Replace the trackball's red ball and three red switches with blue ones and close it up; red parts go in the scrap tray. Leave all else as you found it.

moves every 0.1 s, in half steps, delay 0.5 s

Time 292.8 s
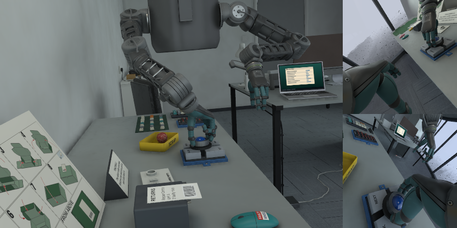C512 R521584517500600500577500564061t515509624i524585626m506583625r490540566e468506573 L581567563500600500494500600088t515505624i524402625m506401625r490460566e651515645

Rt500509500i499497499m500497499
Rt501521499i499492499m500493498r500500497
Rt502531495i499486497m499488496
Rt502530495i499485498m499487496r500500497
Rt502530494i499483497m499485495r500500497
R500504500500518500500
R500506500500542500500r500500497e416518504
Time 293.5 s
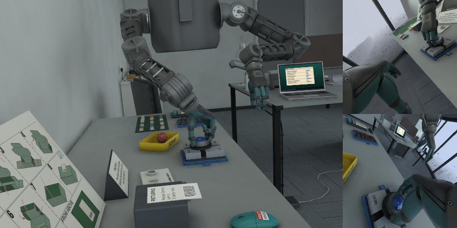C512 R522584518500600500577500564054t515508624i523578625m506576625r490540566e468506573 L581567563500600500494500600088t515505624i524402625m506401625r490460566e651515645

R498506501499568498500m500486496r500501497
R498506501500588500500
R498506501500594500500
R499506503499586498500r500501498e412500520
R499506503499580498500
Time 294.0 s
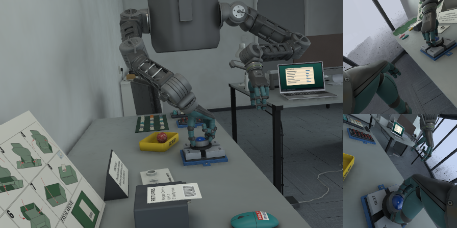C512 R521584517499600500582500557051t515510624i524577625m506575625r490540561e465507573 L581567563500600500494500600088t515505624i524402625m506401625r490460566e651515645

R499506503501574497500e451496513
R501506504502570499500i498485497r500501499
R501506504500568500500
R502506506500568500500t506531494
R502506506500572500500
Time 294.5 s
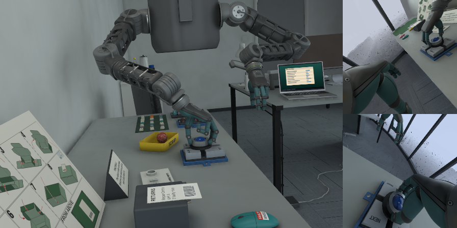C512 R521584517499600500599501487051t513510624i524577625m506575625r490542557e438511577 L581567563500600500494500600088t515505624i524402625m506401625r490460566e651515645

R503506505500576500500
R503506505499586498500
R505506504499598498500
R506506506500604500500
R508506504500606500500
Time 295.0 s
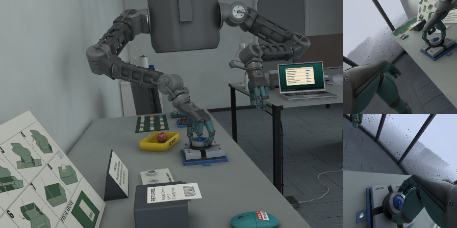C512 R521585517500600500573501432051t512510624i524576625m506575625r490543556e430510580 L581567563500600500494500600088t515505624i524402625m506401625r490460566e651515645

R508506504500606500500t508531494e596530503
R508504504500606500500e607518501
R509504503498606501500e615508502
R511504505498606501500e621498505
R512506504500606500500t510531495e621474493
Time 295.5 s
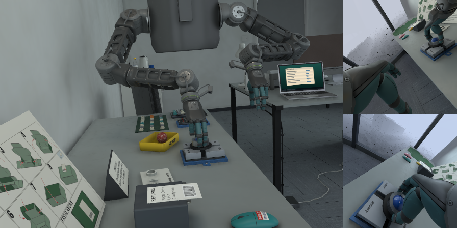C512 R520585517500600501500501400051t512510624i524576625m506575625r490543556e438522585 L580567563500600500494500600088t515505624i524402625m506401625r490460566e651515645

R514506503500600500500e613446482
R511504502500568500500e576452485
Rt505529495e537476494
R509504499499506498500
hold
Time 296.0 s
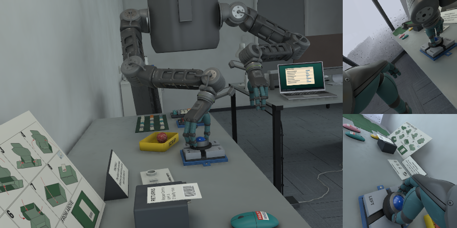C512 R520585517500600500419500441051t512511624i524577625m506576625r490543556e464526585 L580567563500600500494500600088t515505624i524402625m506401625r490460566e651515645

hold
R504500499500500500500
hold
hold
R503500498
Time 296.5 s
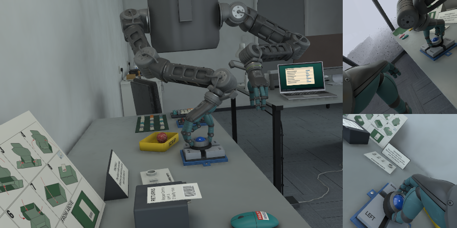C512 R520585518499600500403499478051t512512624i524578625m506577625r490543556e479518582 L580567563500600500494500600088t515505624i524402625m506401625r490460566e651515645

R502500499
hold
hold
hold
hold
R502500499
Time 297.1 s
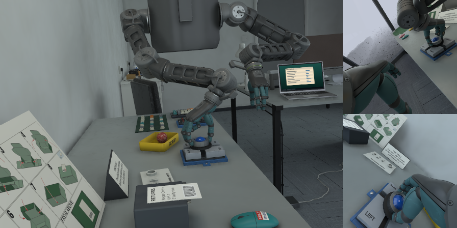C512 R520585518499600500403499478051t512512624i524578625m506577625r490543556e478518582 L581567563500600500494500600088t515505624i524402625m506401625r490460566e651515645

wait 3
Rt502518498i499490499m500490498
Rt500503500i500498500m500498500
Rt500498500i500502500m500502500
Rt500496500i500504500m500504500
Rt501494500i500508500m500509500r500499502
R500500500t502490500i500514500m500515500r500499505
Rt502493500i500509500m500511500r500499505
Rt502497500m500505500r500499506
Rr500499505
Rt501501500r500499504
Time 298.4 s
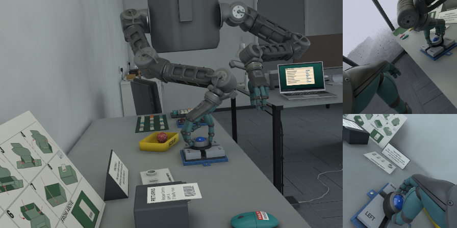C512 R520584518499600500403499478058t512508624i524581625m506580625r490543556e478518582 L581567563500600500494500600088t515505624i524402625m506401625r490460566e651515645

R502500499500490500500
R511500498500466500500e468502492
R513502498501440497500r500500501e442506489
R508502497502416499500
R502502499500400500500
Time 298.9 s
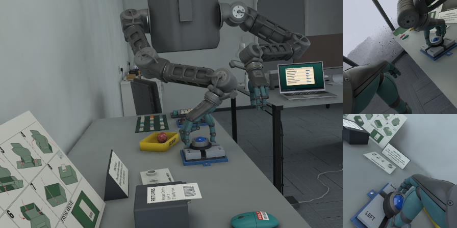C512 R520584518499600500403499478076t514501624i524591625m506592626r490541564e478518582 L581567563500600500494500600088t515505624i524402625m506401625r490460566e651515645

R500500500500394500500
R500498500500394500500e389482493
R499498498500394500500
R499500498502394499500e406466496
R500500500502392499500
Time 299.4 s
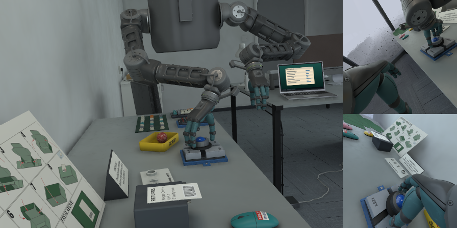C512 R522585517500600500424500435075t515502624i524591625m506592626r490540566e467519580 L581567563500600500494500600088t515505624i524402625m506401625r490460566e651515645

R502498499501396497500e438456494
R502498499501406497500
R501498497501416497500
R501498497502426499500
R499498496502436499500
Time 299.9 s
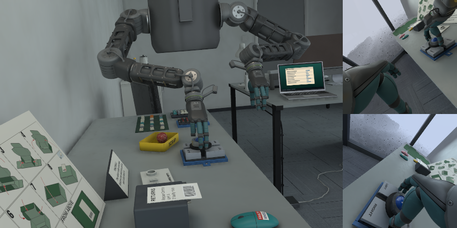C512 R522585518499600501510501400075t515502624i524591625m506591626r490541566e441515579 L581567563500600500494500600088t515505624i524402625m506401625r490460566e651515645

R501498494500442500500
R501498497499444498500
R502498499500442500500
R500500500500438500500
R502500499500436500500
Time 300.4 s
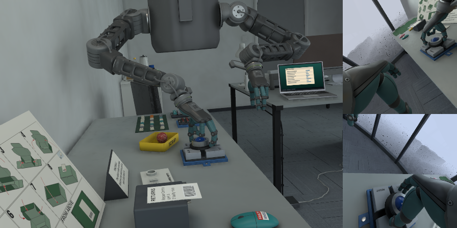C512 R522585518499600501577501436075t515502624i524591625m506591626r490541566e431504577 L581567563500600500494500600088t515505624i524402625m506401625r490460566e651515645

R501500502501450497500e533526502
R501498502501474497500
hold
R500500500
hold
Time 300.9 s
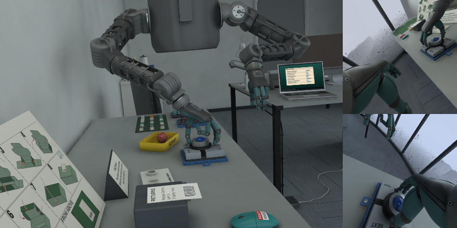C512 R522585517499600500599501484075t515502624i524591625m506591626r490541566e435504575 L581567563500600500494500600088t515505624i524402625m506401625r490460566e651515645

Rt500507500i500495500m500495500
hold
Ri500495500
Rt500500501i500495500m501495500
Ri500495500m501495500
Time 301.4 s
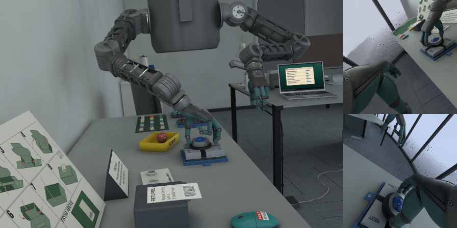C512 R522585517501600500600499501075t515502624i524591625m506591626r490541566e440507575 L581567563500600500494500600088t515505624i524402625m506401625r490460566e651515645

Ri500495500m500495500
Rt500499500i500495500m500495500
Rt500498500i500495500m500494500
Ri500495500m500495500
Ri500495500m500494500
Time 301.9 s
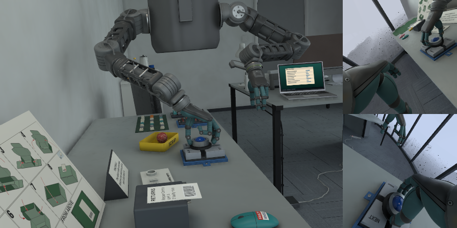C512 R522585517501600500600499500066t515505624i524585625m506585626r490541566e439507575 L581567563500600500494500600088t515505624i524402625m506401625r490460566e651515645

Rt500498500i500495500m500494500
Ri500495500m500494500
Ri500495500m500499500
Rt501502500i500499500m500498499
Rt501512501i499496499m500495498r500500498
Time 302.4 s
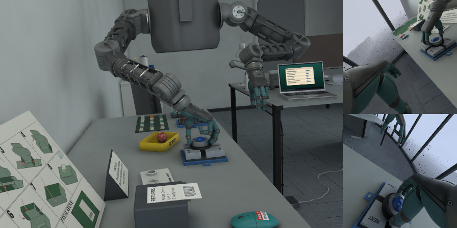C512 R522585517501600500600499500060t515502625i524577625m506577626r490541566e440507575 L581567563500600500494500600088t515505624i524402625m506401625r490460566e651515645

Rt501522499i499491497m499489496r500500497
Rt501529498i498487496m499486495
Rr500500497
Rt501528497i498485497m500485495r500500497
hold
R500502500500514500500r500500497
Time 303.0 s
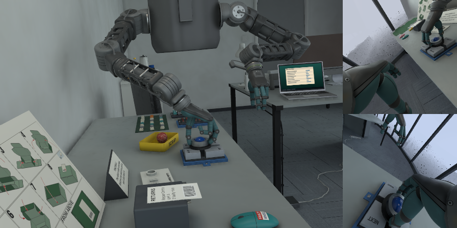C512 R522585517501600500600499500055t515503625i524572626m506572625r490541566e440507575 L581567563500600500494500600088t515505624i524402625m506401625r490460566e651515645

R499504498500538500500
R497506499499556503500
R497506499501560502500i499487497r500501497e469488504
R498506501500560500500
R498506504500560500500
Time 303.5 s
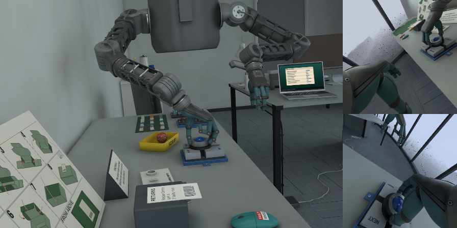C512 R522585517501600500600499500052t515505625i524571625m506571625r490541561e440507575 L581567563500600500494500600088t515505624i524402625m506401625r490460566e651515645

R499506506500562500500t505529498r500501499e487510509
R499506506501564502500
R501506504501566502500
R502506506500576500500
R502506506500594500500t507529498r500501500
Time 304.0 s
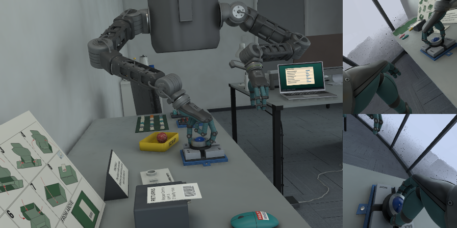C512 R522585517500600500588500453052t512504624i525570625m506571625r490542557e433504576 L581567563500600500494500600088t515505624i524402625m506401625r490460566e651515645

R503506508500606500500e556548511
R506506508500608500500e575540505
R507506510500588500500t509528497e572530503
R511506512502556499500
R512506511503538501500
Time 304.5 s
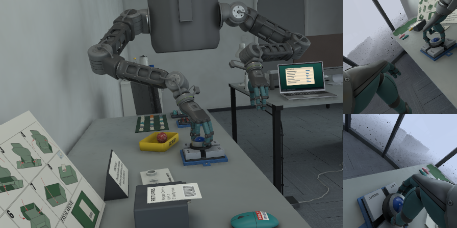C512 R521585516500600500545500411051t512505625i525570625m506571625r490542556e432510579 L581567563500600500494500600088t515505624i524402625m506401625r490460566e651515645

R512506511503538501500t510527498i497486496m499484495
R514506510502542499500
R514506510502542499500
R514506510502542499500t511527498
R517506510503542498500
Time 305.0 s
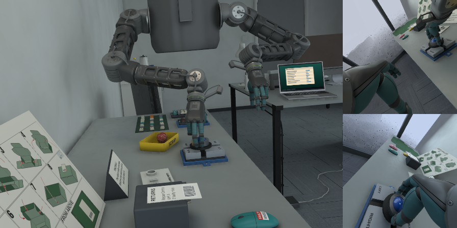C512 R520585516500600499474499403051t512505624i524571625m506572625r490543556e445519581 L580567563500600500494500600088t515505624i524402625m506401625r490460566e651515645

R517506510503536498500
R517506510502526499500t513526498e536498500
R514506510502518499500
R504502502502494499500
Rt514526498i498484496m500481494
